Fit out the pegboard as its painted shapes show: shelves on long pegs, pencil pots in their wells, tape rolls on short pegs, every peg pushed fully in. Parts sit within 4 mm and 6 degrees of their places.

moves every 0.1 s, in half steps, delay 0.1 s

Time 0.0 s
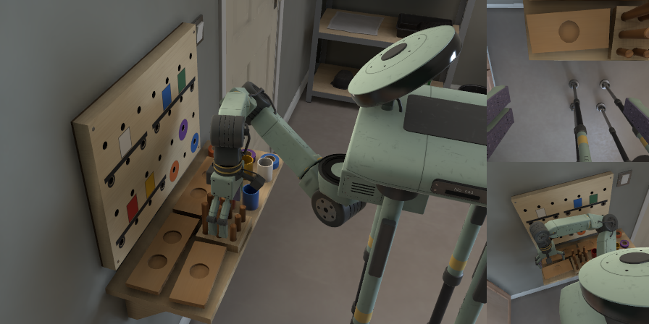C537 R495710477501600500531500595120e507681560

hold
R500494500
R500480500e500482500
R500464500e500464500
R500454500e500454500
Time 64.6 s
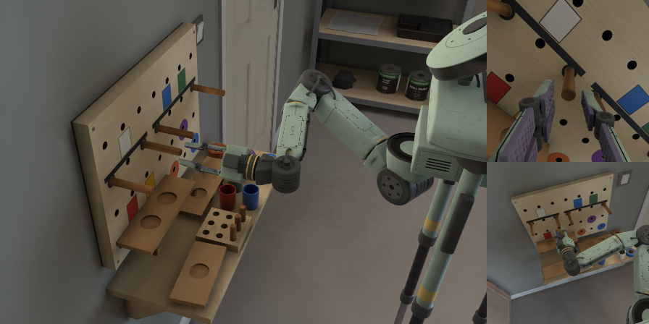C537 R471690508405503530520431569035e551680577

R519602429464504473521e431564445
R514614422459506470500e435554439
R508618423456508467515e452516439
R500622423452512462500e463498439
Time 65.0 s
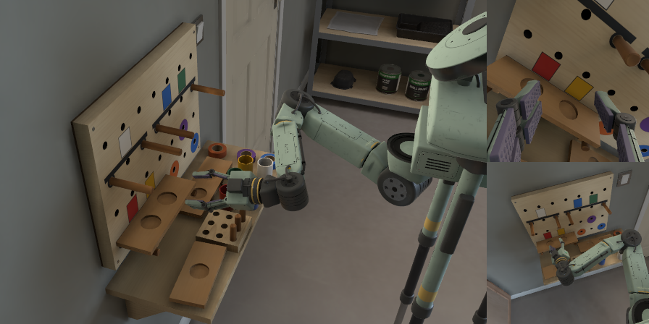C537 R475709494408528528510448585064e538691567

R494622426448516457519e467506446
R489618434450520457500e467542457
R487612441453522458508e469574467
R486610445458522460500e472588465
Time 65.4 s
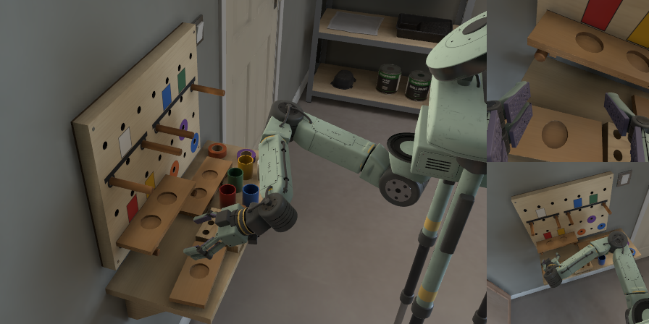C537 R474734479424560523510477597086e531694555

R487598454466520466500e481578471
R491578465476514475500e485560478
R496552478484508485500
R498524490493504494500
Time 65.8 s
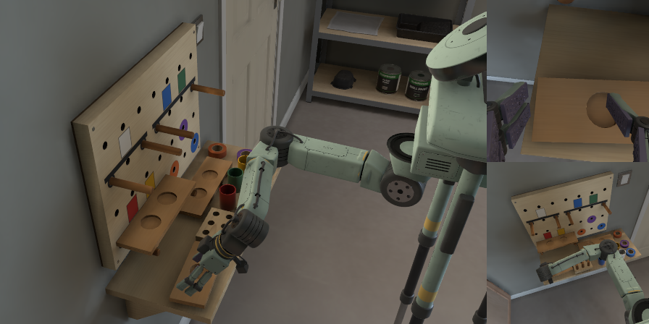C537 R472753469443581515521496598089e526710548

hold
R498500501500500500500
hold
R500502500
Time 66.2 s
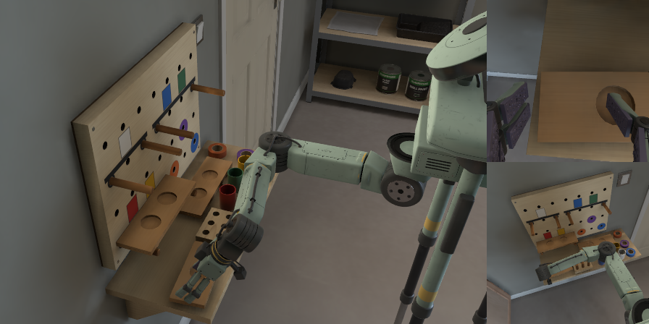C537 R472758467447584513524499597089e526712547

R500512500
R500524500
R498530501
R500528500
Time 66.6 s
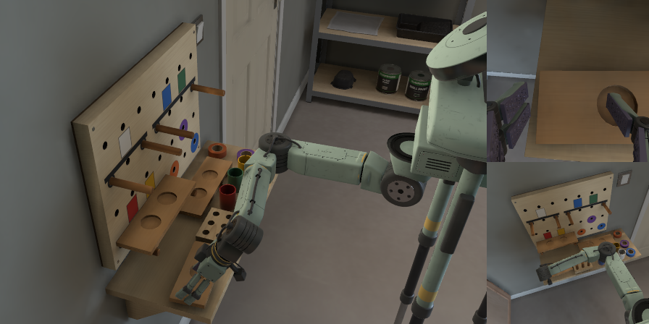C537 R472761467447584513524500597089e526714547

R500520500
R500510500498500501473
R500504500
R500502500500500500500
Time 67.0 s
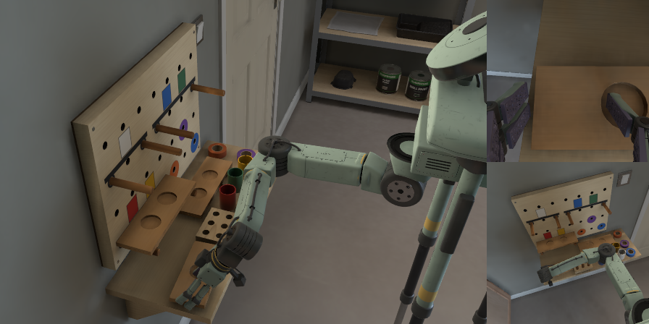C537 R472765467447584513524500597089e526717548

hold
R500500500
hold
hold
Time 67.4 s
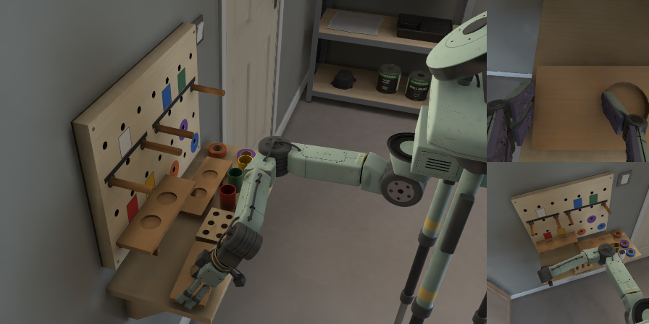C537 R472765467447584513524500597078e526717548

hold
R500498500
R500484500e499486498
R500466500e498476501
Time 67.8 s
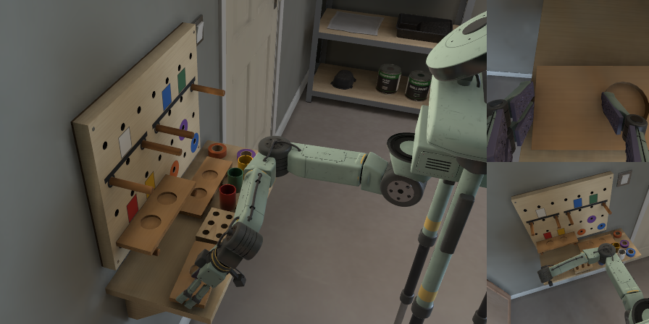C537 R472765467447584513524500597077e526717548

R504434499e497462499
R506410498
R505378496e498436488
R508370497e504414492
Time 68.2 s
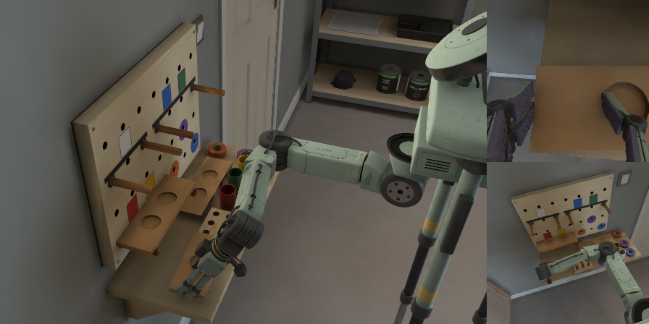C537 R472753467447584512524501597077e526710547

R506360498503502501500e510390488
R506358498503504501500e520376486
R504356499501506502500e525386480
R498360501501506502500e521414477
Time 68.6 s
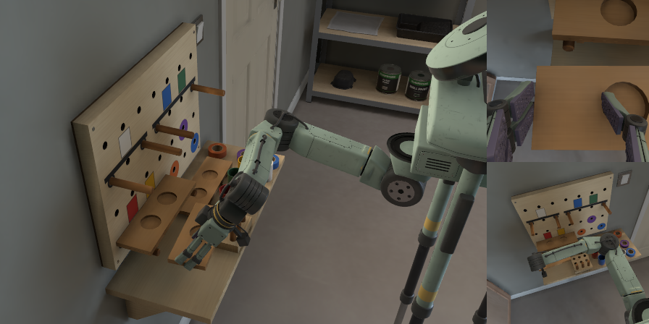C537 R473724467447584514525500597077e528689545

R492364503501506502500e519432470
R489360504501506502500e519434463
R478366510501506502500e513450459
R463372516e511454455
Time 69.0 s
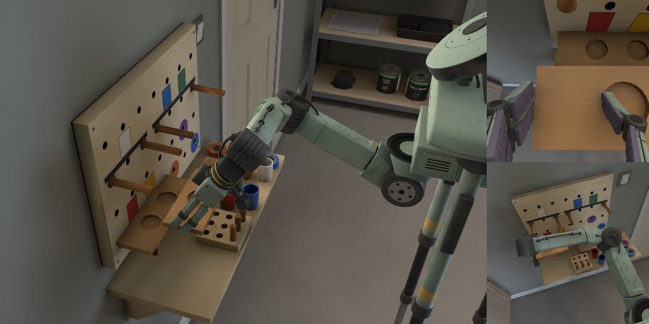C537 R472695467447583516529500596077e532673539

R437410525e509468460
R412444534e505482466
R392480544e495500470
R393506546e488512473
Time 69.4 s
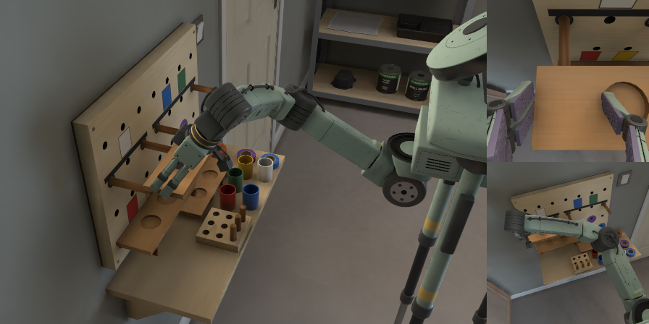C537 R463676471448584516531500595077e534666530

R419516536e487516481
R447514524e491512488
R474506512
R491506503
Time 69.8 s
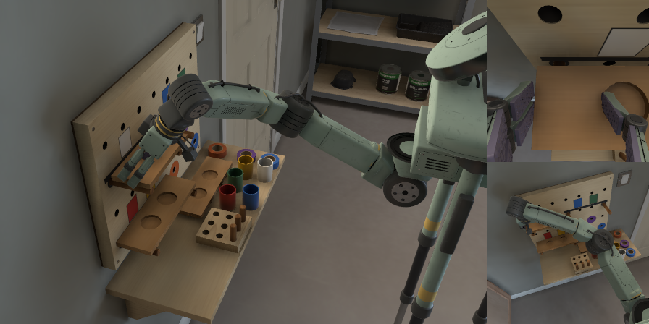C537 R443676479447583516531501595077e532668526

hold
R498502501502500499500
R500500500
hold
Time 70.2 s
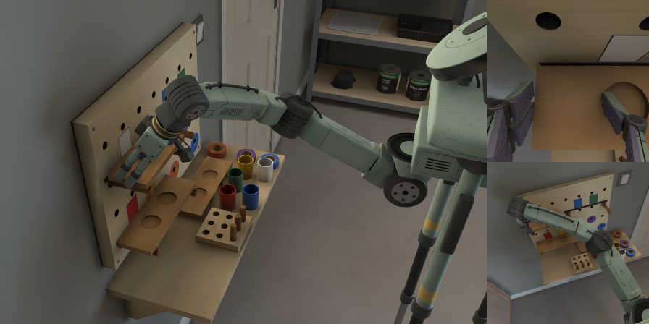C537 R442677480447583517531500595077e532668525

hold
hold
R496508501
R492514501501500502500
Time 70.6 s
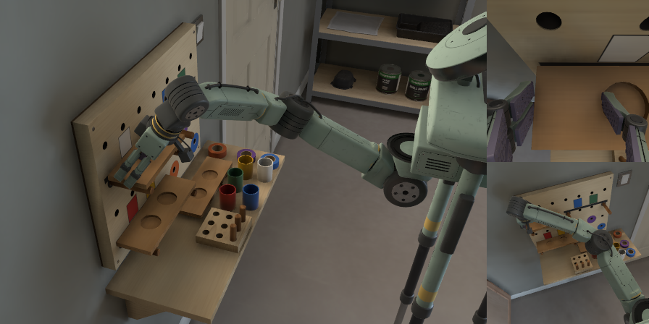C537 R442677480447583517531500595077e532668525

R490516502
R491512503
R494508502
R496504501
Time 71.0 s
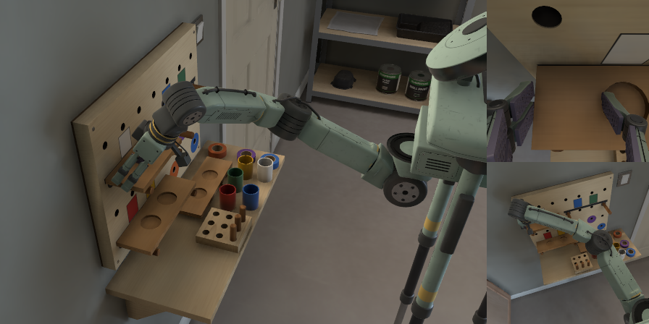C537 R440680480446582517531500595077e531670526

hold
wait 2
R500502500500500500512
hold
hold
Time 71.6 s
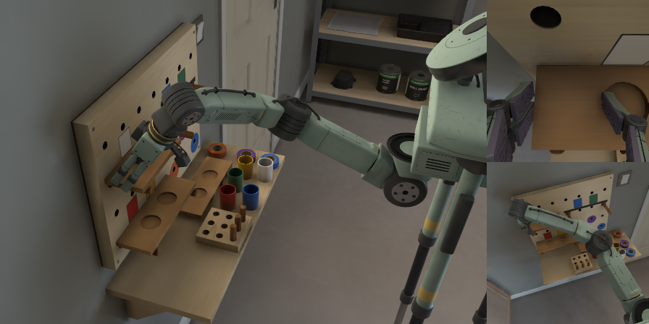C537 R440680480446583517531501595078e531671526

hold
hold
hold
R502488499
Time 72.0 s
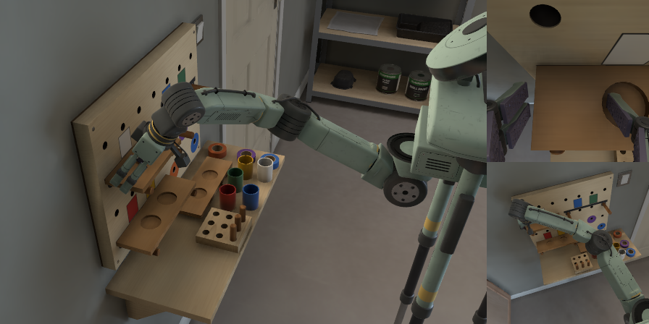C537 R440680480446583517531500595090e531671526

R506468498
R517458500502496499481
R533466509508488497500
R560486523515472488472e517484553
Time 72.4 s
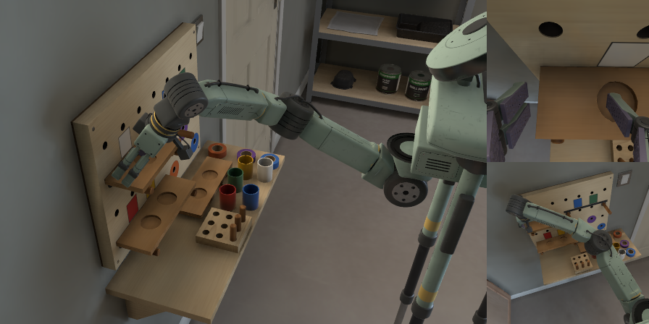C537 R441675480446583517530500596089e532668524

R597506537523454475500e522490583
R617532546526442467476e519506599
R616562549525436463500e517528605
R604592551522434460486e514548601
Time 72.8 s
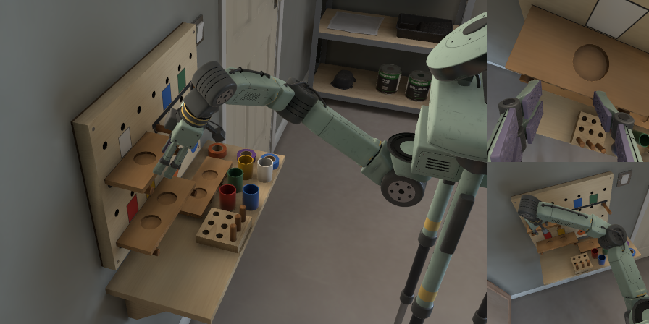C537 R459676486453587514499484599061e536667540

R591610552518434461500e518552596
R578618550514436463488e527548590
R570626547510438464500e535538585
R563632545507440468488e537540578
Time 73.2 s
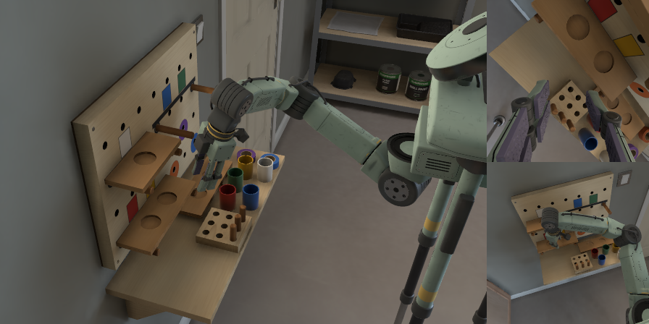C537 R480700498473596508445478581040e540676561

R557632545502442470500e539540571
R553632546500444472500e532558565
R549630546499446473500e534550558
R541614536496456478500e529542545
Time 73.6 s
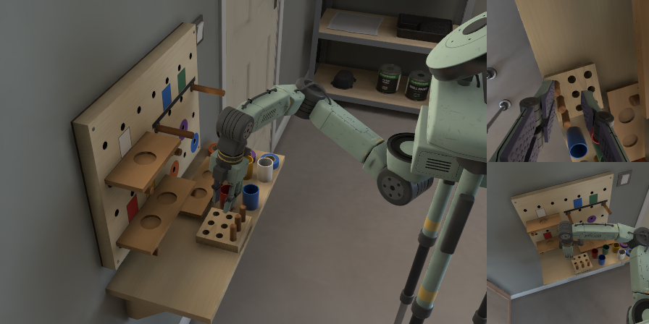C537 R491724507488599504417488555031e548686576

R529584528496468484500e520540531
R519554517498478490500e509534518
R507524506e502514506
hold
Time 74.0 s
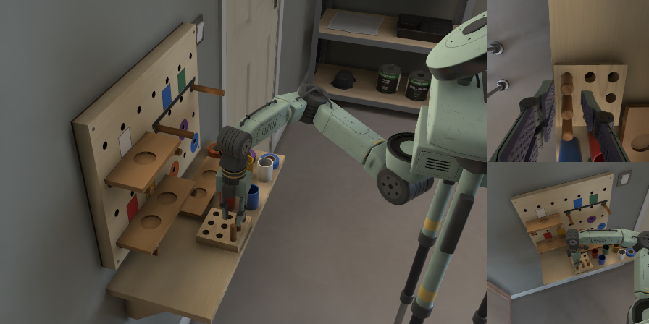C537 R497743513500600500405500531031e552694584

R500498500500500500500
hold
hold
R499518498
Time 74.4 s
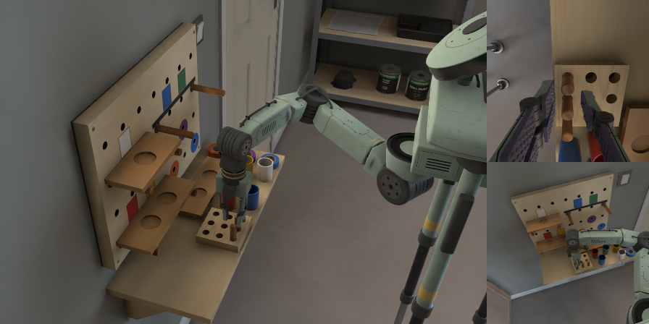C537 R497743513500600500405500531031e552694584

R499538498
R499554498
R500556500
R500546500e502518506
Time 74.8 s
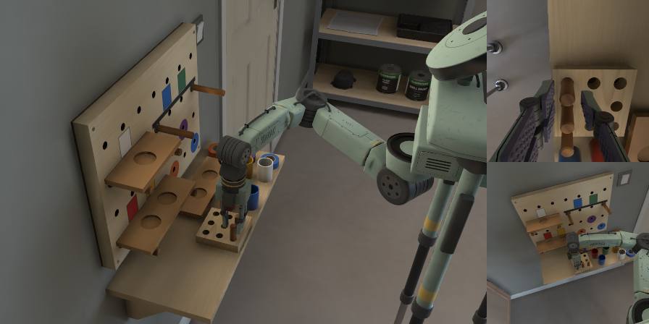C537 R497751512500600500405500531031e552698584

R500528500500500500469
R500510500
hold
R500500500
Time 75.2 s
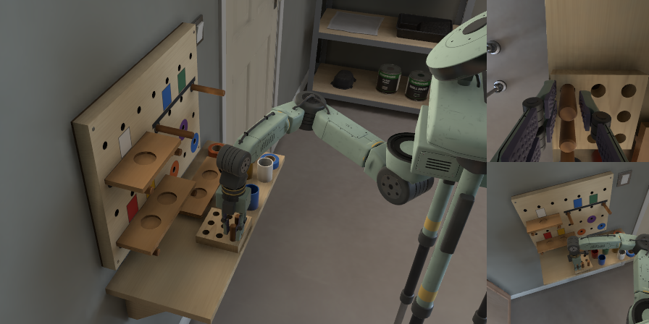C537 R497756512500600500405500531023e552701584

hold
hold
hold
hold
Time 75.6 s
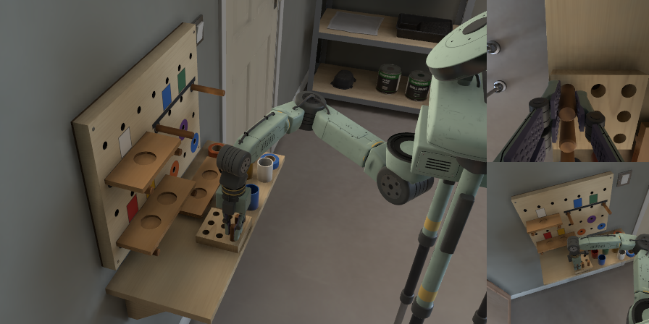C537 R497756512500600500405500531017e552701584

R500498500
R500484500
R500468500
R500448500
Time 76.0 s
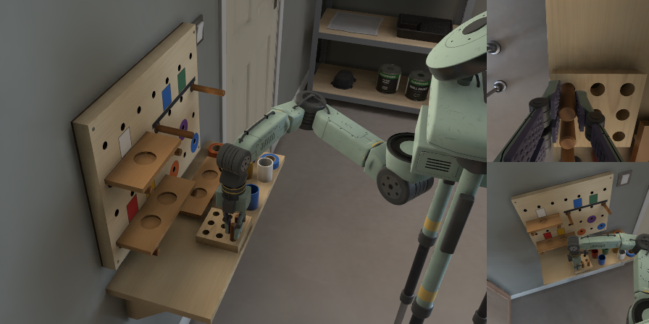C537 R497754512500600500405500531017e552700584

R500436504501498502500
R492434520507490519500e522458509
R485440542514480538500e548456527
R481440569524472553500e573462543
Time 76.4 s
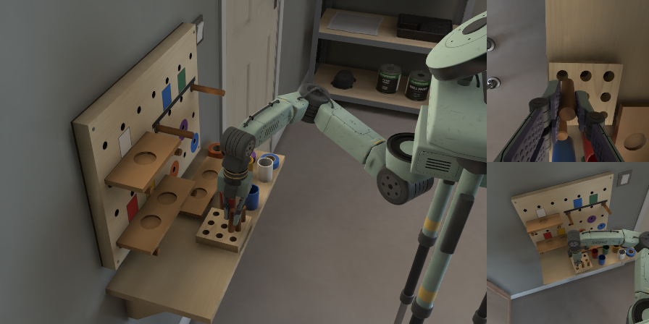C537 R496742515491600503404491526017e554694585

R476434592530468559500e595474555
R473436600535468562500e608482556
R473442601540470562500e616492553
R475452599544472561500
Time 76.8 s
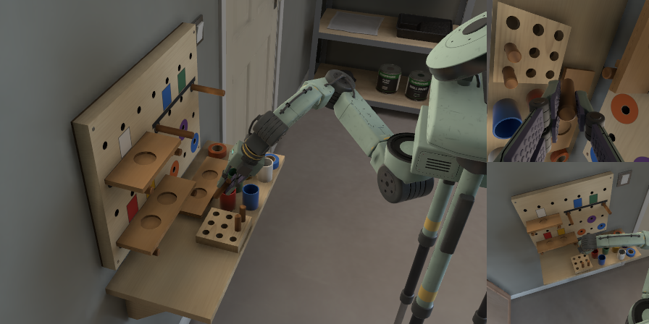C537 R491729534448584517415448498017e572688595

R475456594545476560500
R474460593549480559500
R472462587551482558500
R468466582550486556500
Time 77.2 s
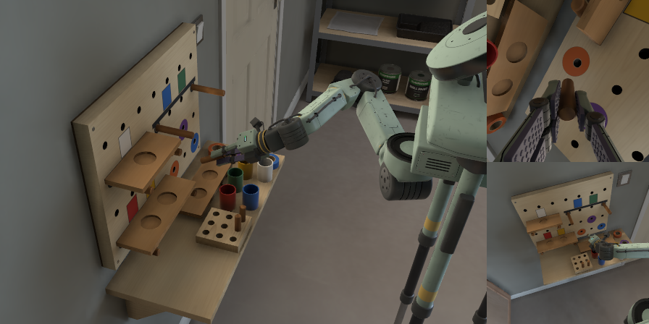C537 R486720552419552527442426467017e595692604

R466468576550490554500
R469476560542496544500
R473486542529498532500
R483494523514500516500e500524500
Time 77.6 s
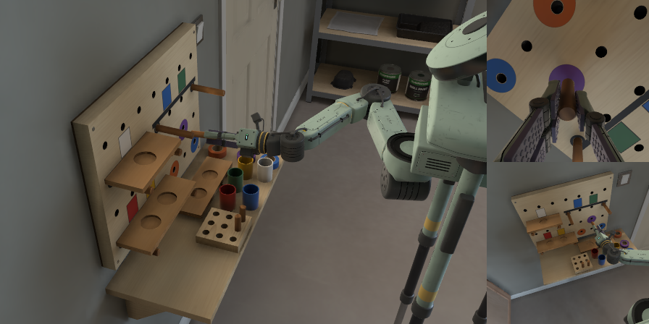C537 R479713568405506531475428436017e607705607

hold
hold
R500500500500500500500
hold
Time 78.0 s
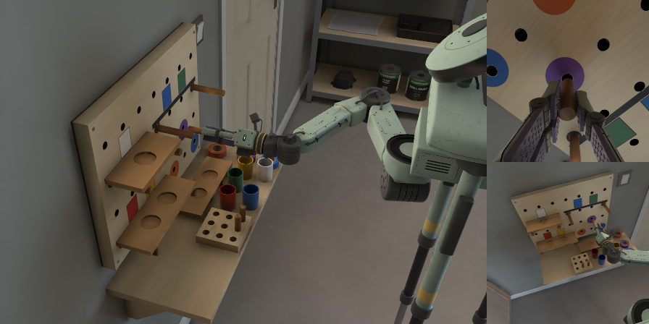C537 R478713570405500531478429433017e607708607

hold
R486500503
R475502507
R473502508499500498500
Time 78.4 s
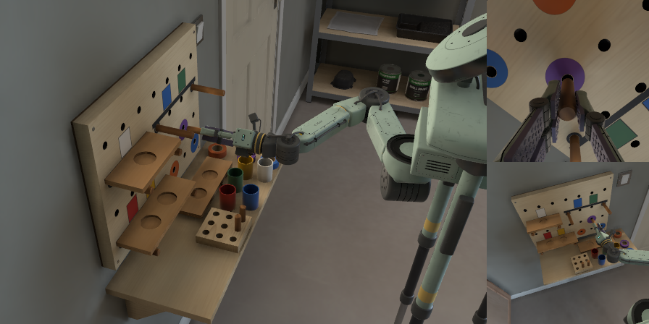C537 R476713570405500531478429433017e606708607

R477502506
R477500506
R470502511
R470500511
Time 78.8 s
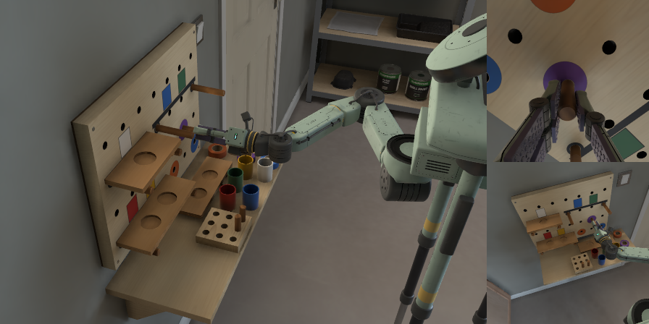C537 R471713572405501531478429433017e602708607

R472500510
R475500507
R479500506
hold
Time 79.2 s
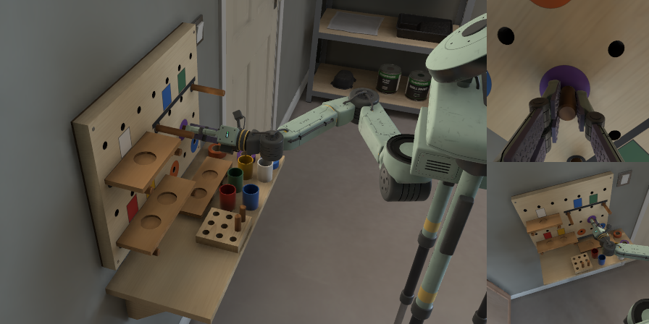C537 R465713573405501531478429433017e598709606

hold
hold
R496500501
R498500501500500500514
hold
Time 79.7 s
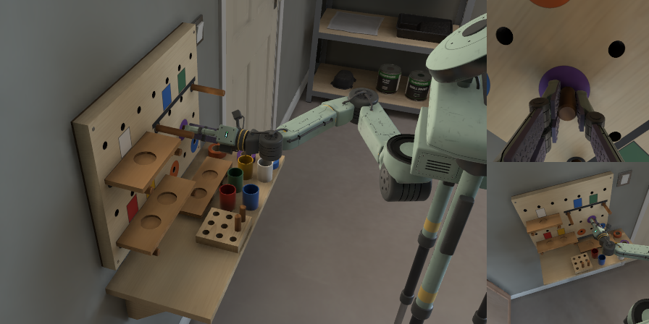C537 R465713573405501531478429433017e597709606

hold
R500500500
hold
hold
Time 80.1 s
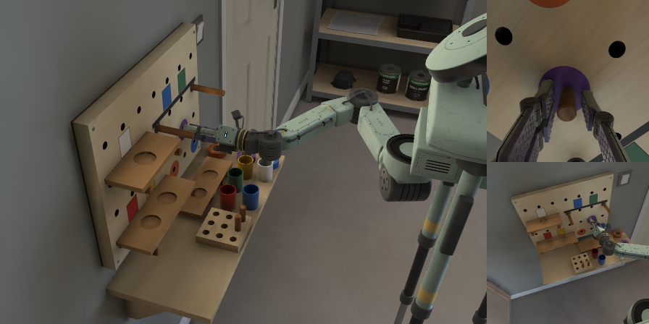C537 R464713573405501531478429433031e597709606

R504500499
R518500496
R533500490
R548500485
R554502484501500497514e537488501
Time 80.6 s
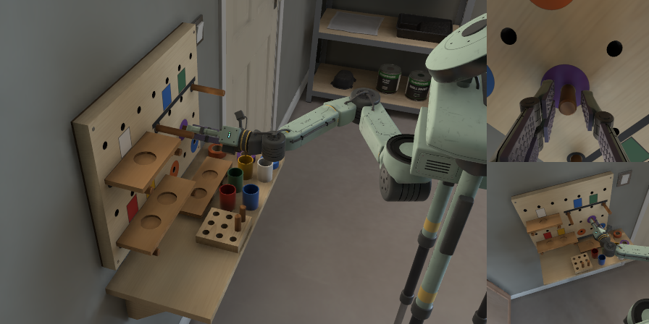C537 R467713573405501531478429433031e600709606

R551518498506500487500e545466501
R542540516511498472523e550442497
R535566538518496455500e553404487
R532584559520492439519e548376474
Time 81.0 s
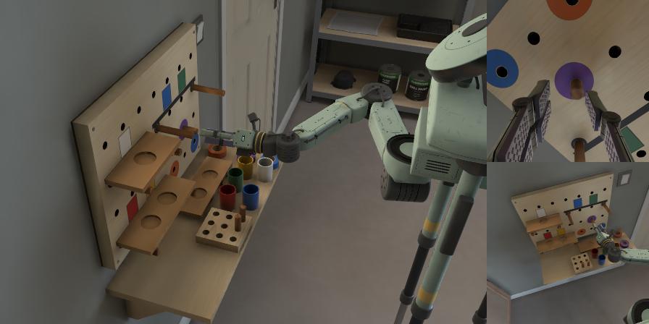C537 R478717572405509530472434430046e609703607

R522588571523488430500e529382468
R510584573522482428514e502406470
R498578569519476431500e473424472
R492576565516474434511e451444477
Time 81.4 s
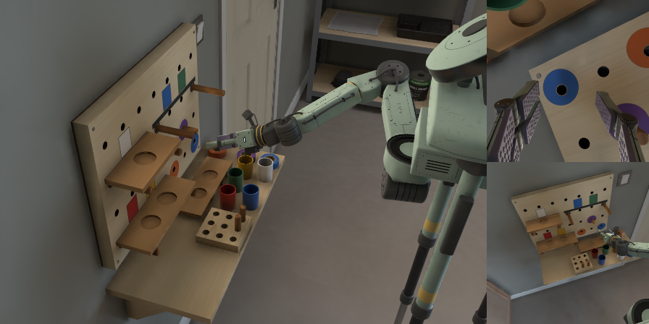C537 R483732584413541528455460420066e615681602

R492574560514474439500e443482491
R497580555511472443500e445534512
R501572542508474452500e457560522
R503554525503482469500e472562521
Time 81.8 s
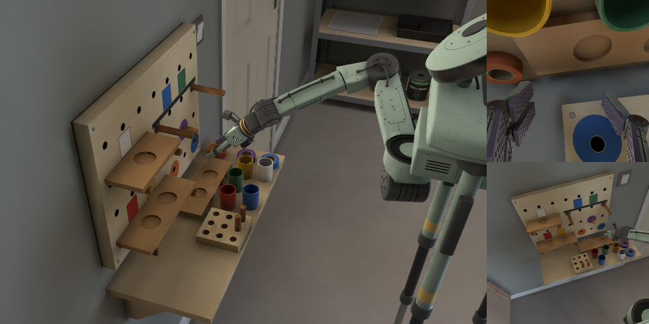C537 R481748598434573521460490409079e605677600

R502528510503490484500e485540512
R501512504
hold
hold
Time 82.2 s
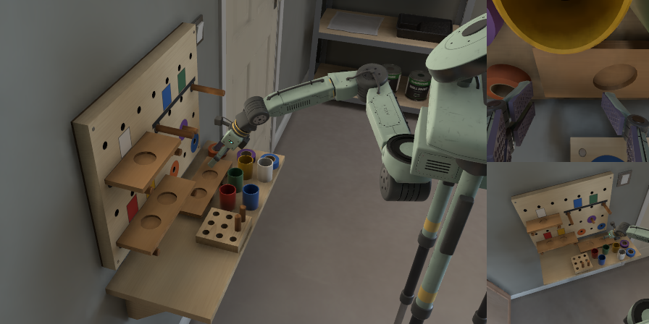C537 R481758602448584516470500405079e601686603

R500512500
R500524500
R500530500
R500528500
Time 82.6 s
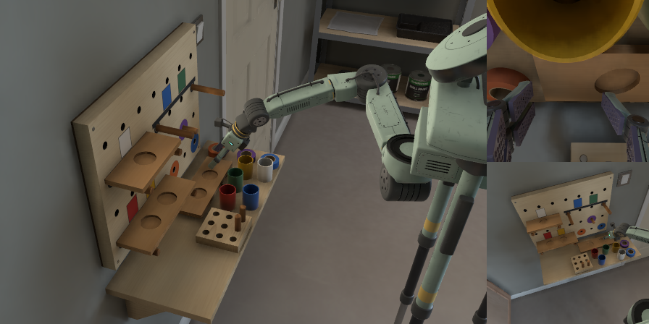C537 R481760603448584516470500405079e601688603

R500518500
R500510500500500500473
hold
hold
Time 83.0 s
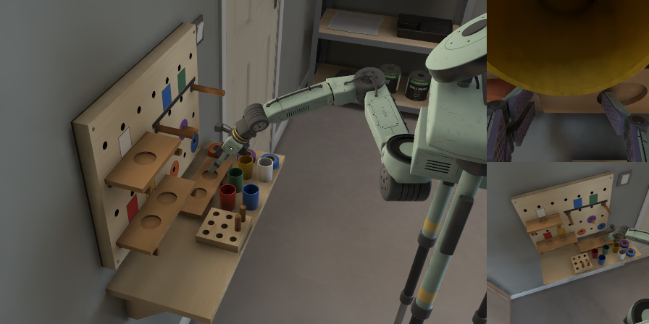C537 R481764603448584517470500405079e600690604

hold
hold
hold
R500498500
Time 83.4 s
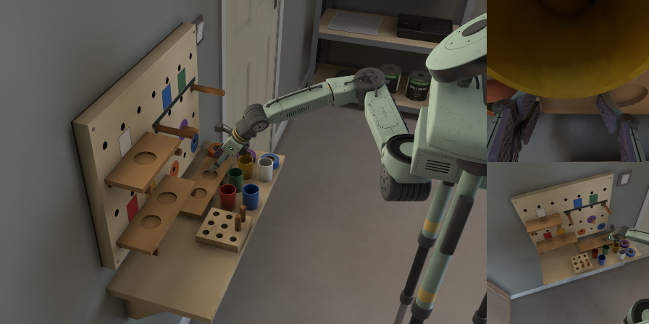C537 R481765603448584517470500405068e600690604

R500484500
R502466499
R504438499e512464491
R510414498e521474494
